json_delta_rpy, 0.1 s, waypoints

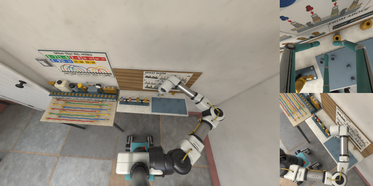R 621 -209 79, 35 -2 -94, -76 -59 -27, 46, tips 0 -29 199, 26 14 199, -25 14 199. Base. Camera 124 -7 980, 47 1 -88, 1 -100 0

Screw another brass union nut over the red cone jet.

{"arm": {"position": {"x": 15.2, "y": -42.3, "z": -33.0}, "rotation": {"roll": -7.9, "pitch": -2.0, "yaw": 18.7}, "index": {"index_x": 0.0, "index_y": 0.1, "index_z": -0.1}, "middle": {"middle_x": 0.1, "middle_y": 0.4, "middle_z": 0.0}}, "base": {"forward": 0.0, "left": 0.2, "turn_left": 0.0}}
